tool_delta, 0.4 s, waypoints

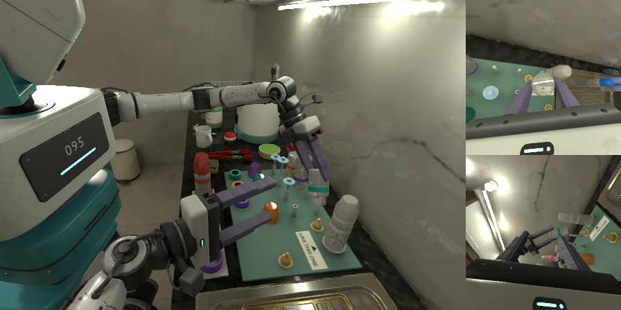R 74 315 352, 84 0 54, 0 100 0, 80. L 254 379 541, 47 83 -31, 27 -47 -84, 55. Base. Camera 589, 1 51 86, 100 -3 0

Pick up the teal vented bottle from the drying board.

R500500500 L446536471465489465497 B500500500
